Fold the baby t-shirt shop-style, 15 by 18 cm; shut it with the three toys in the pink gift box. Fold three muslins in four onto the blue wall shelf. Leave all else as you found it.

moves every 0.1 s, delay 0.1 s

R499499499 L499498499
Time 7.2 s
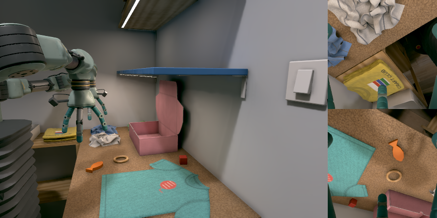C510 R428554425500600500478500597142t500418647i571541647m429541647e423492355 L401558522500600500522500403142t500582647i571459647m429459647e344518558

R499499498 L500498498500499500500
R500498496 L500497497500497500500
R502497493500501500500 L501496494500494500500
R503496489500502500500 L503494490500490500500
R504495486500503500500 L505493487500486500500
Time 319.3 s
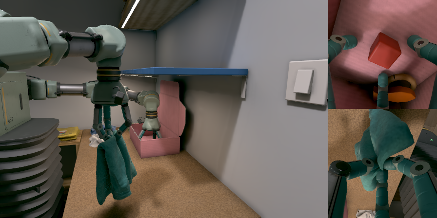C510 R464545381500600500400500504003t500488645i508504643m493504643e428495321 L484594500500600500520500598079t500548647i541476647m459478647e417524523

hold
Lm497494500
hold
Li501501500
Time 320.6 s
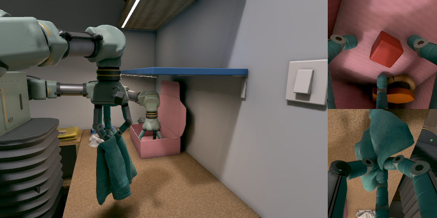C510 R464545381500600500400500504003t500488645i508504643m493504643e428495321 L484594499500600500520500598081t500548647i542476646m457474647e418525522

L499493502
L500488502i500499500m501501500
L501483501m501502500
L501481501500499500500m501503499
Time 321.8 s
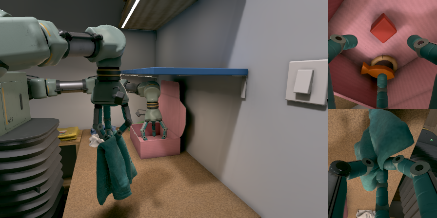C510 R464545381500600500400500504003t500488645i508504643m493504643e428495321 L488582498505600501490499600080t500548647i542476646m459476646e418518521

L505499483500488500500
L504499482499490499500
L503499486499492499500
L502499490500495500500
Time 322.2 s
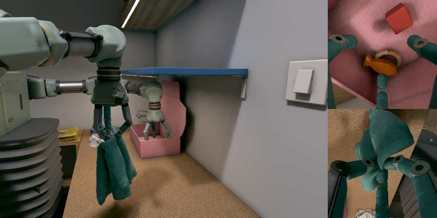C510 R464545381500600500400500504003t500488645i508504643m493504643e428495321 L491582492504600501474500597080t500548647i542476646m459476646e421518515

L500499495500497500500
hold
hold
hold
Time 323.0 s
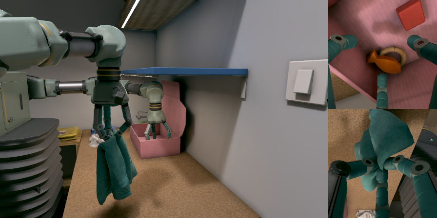C510 R464545381500600500400500504003t500488645i508504643m493504643e428495321 L491582489504600501469500595080t500548647i542476646m459476646e422519512

hold
hold
L498499500
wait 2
L498499499
L499499498
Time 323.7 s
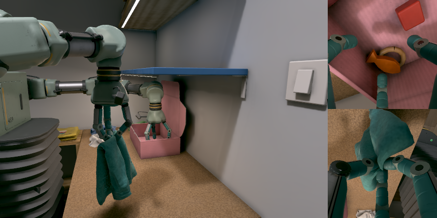C510 R464545381500600500400500504003t500488645i508504643m493504643e428495321 L491582489504600501469500595080t500548647i542476646m459476646e422519512

L500499496
L500499495
L500498495
L500498495
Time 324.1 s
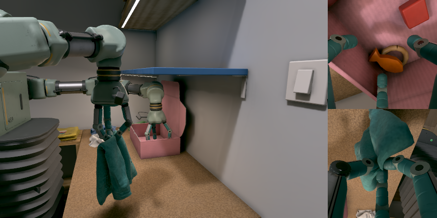C510 R464545381500600500400500504003t500488645i508504643m493504643e428495321 L492582487504600501469500595080t500548647i542476646m459476646e422519511

L500498494
L500499494
L500499494
L500499494
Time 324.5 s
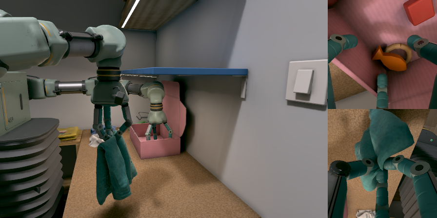C510 R464545381500600500400500504003t500488645i508504643m493504643e428495321 L493582485504600501469500595080t500548647i542477646m459476646e423519508

L500499494
L500499494i500499500
L500499494
L500499494
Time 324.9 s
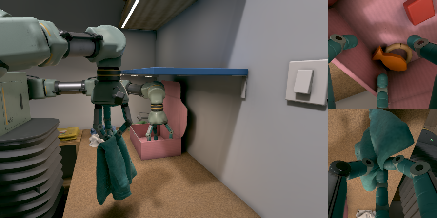C510 R464545381500600500400500504003t500488645i508504643m493504643e428495321 L494582482504600501469500595080t500548647i542476646m459477646e424519505

L500499494m500499501
L500499494
L499499494
L499498495m500499500
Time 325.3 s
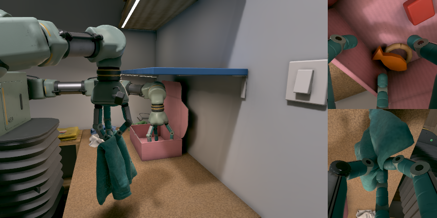C510 R464545381500600500400500504003t500488645i508504643m493504643e428495321 L494582480504600501469500595080t500548647i542476646m458476647e425519503

L500498494
L500498494
L500499494m500498500
L500499495
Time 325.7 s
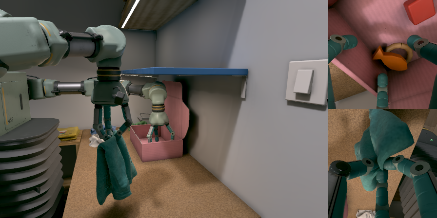C510 R464545381500600500400500504003t500488645i508504643m493504643e428495321 L495582478504600501469500595080t500548647i542476646m458476647e425519501

L500499494m500498499
L500499494
L499499494
L499498495
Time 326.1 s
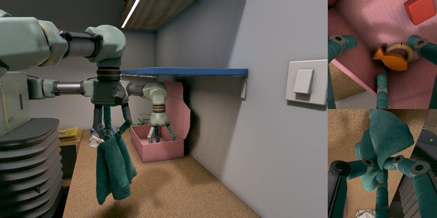C510 R464545381500600500400500504003t500488645i508504643m493504643e428495321 L496582475504600501469500595080t500548647i542476646m459476646e426519497

L499498495
L500498494m499499500
L500498494
L499499494
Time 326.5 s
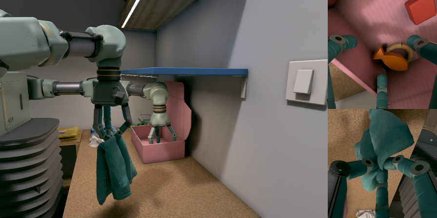C510 R464545381500600500400500504003t500488645i508504643m493504643e428495321 L497582473504600501469500595080t500548647i542476646m459476646e426519494

L499499494
L499499494m499499501
L499499495
L499499495
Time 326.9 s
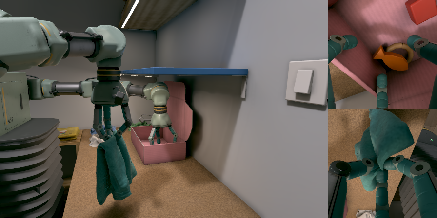C510 R464545381500600500400500504003t500488645i508504643m493504643e428495321 L497582471504600501469500595081t500548647i542476646m458476647e427520491

L499499494
L499498494m501500500
L499498494
L498498495
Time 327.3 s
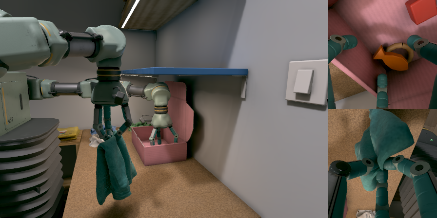C510 R464545381500600500400500504003t500488645i508504643m493504643e428495321 L498582468504600501469500595081t500548647i542476646m458476647e427520486

L498499495
L498499495
L498499493m501499499
L498498492e498505468
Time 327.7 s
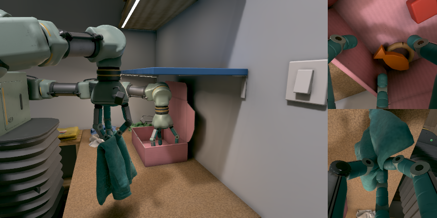C510 R464545381500600500400500504003t500488645i508504643m493504643e428495321 L499582466504600501469500595080t500548647i542476646m458476647e427521481

L497498494e498504475
hold
hold
L495499502m499499500
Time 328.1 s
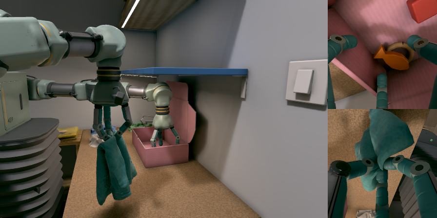C510 R464545380500600500400500504003t500488645i508504643m493504643e428494321 L500582463505600501469500595080t500548647i542476646m459476646e426521472

Lm499500500
hold
hold
hold
hold
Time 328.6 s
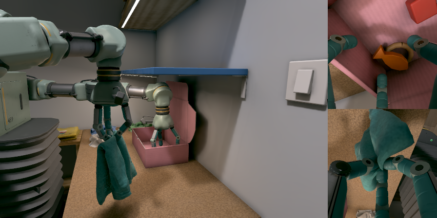C510 R464545381500600500400500504003t500488645i508504643m493504643e428494321 L500582464505600501469500595080t500548647i542476646m459476646e426522472

hold
hold
hold
hold
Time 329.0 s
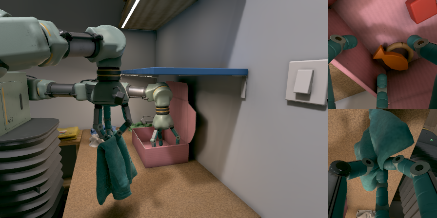C510 R464545381500600500400500504003t500488645i508504643m493504643e428494321 L500582464505600501469500595080t500548647i542476646m459476646e426522472

hold
L495498502500502500500e501500513
L494498504500505499500
L492498507500509499500
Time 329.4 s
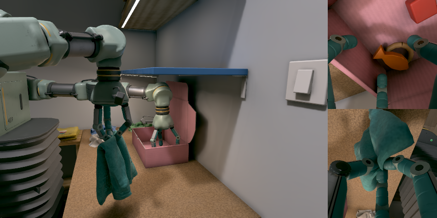C510 R464545381500600500400500504003t500488645i508504643m493504643e428495321 L500582464505600501472500596080t500548647i542476646m459476646e427521477

L490498509501512499500
L489497511501516499500
L489497511501518500500
L490498511501519500500
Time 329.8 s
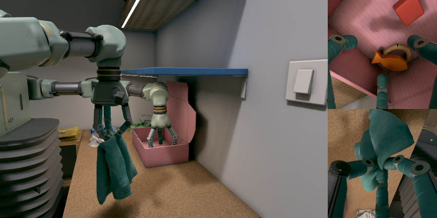C510 R464545381500600500400500504003t500488645i508504643m493504643e428495321 L497582467506600502488499599080t500548647i542476646m459476646e427519489

L490498510501519500500
L490498511501520500500
L490498510501520500500
L490498509501520500500
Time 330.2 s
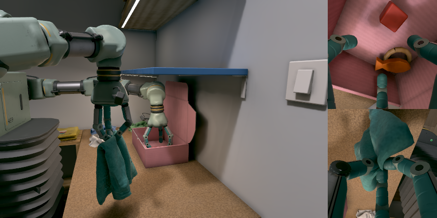C510 R464545381500600500400500504003t500488645i508504643m493504643e428495321 L494581471507600502514497599080t500548647i542476646m459476646e426518498

L491498508501519500500
L491498509501519500500
L491499508501519500500
L491499508501520501500
